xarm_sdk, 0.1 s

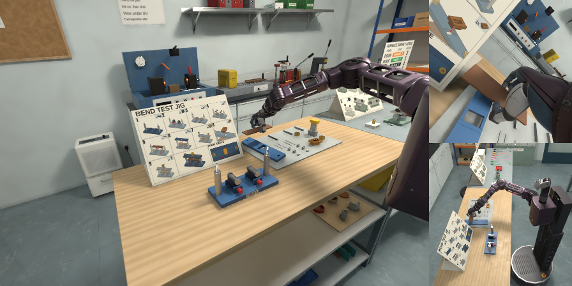R 636 -239 98, 5 -1 -100, 97 -26 5, 20, tips 13 15 91, 14 59 91, 5 37 54, -8 34 48, -18 34 44. Base. Camera 115 511 472, 67 -61 -43, -69 -72 -6
arm.set_servo_cartesian([636.1, -239.0, 97.8, 177.3, -0.1, 75.1])
arm.set_gripper_position(213)
arm.move_thumb(13.5, 15.5, 91.1)
arm.move_index(13.8, 59.5, 91.4)
arm.move_middle(5.3, 37.0, 53.6)
arm.move_ring(-7.9, 33.8, 48.3)
arm.move_little(-17.9, 33.9, 43.8)
base.move(0.0, 0.0, 0.0)

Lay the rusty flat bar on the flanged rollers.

arm.set_servo_cartesian([633.6, -181.5, 102.0, 177.1, -0.5, 75.1])
arm.set_gripper_position(59)
arm.move_thumb(15.5, 34.7, 84.7)
arm.move_index(17.0, 41.5, 83.1)
arm.move_middle(5.2, 37.0, 53.1)
arm.move_ring(-8.0, 34.1, 47.7)
arm.move_little(-17.7, 34.1, 43.6)
base.move(0.1, -0.1, 0.0)
